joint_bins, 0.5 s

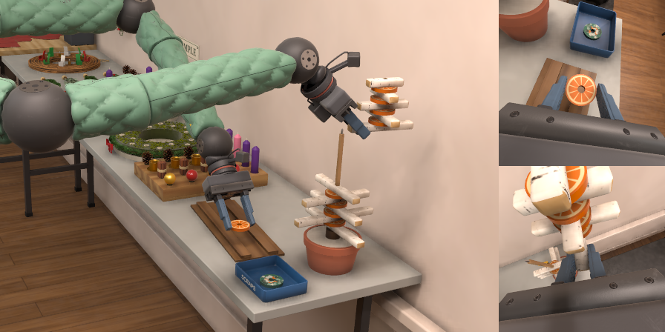R joints 89 17 -82 62 -110 53 -158, 1126 25 1115, 63 32 -70, 45 -89 0, 20. L joints 92 47 -120 98 -90 16 -5, 864 181 809, 42 -57 -71, -80 -60 0, 50. Torso joints 669. Camera 1139 -1582 1628, -14 93 -35, 99 16 4

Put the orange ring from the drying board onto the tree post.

127 128 128 128 128 127 128 0 136 127 153 111 171 159 91 113 131
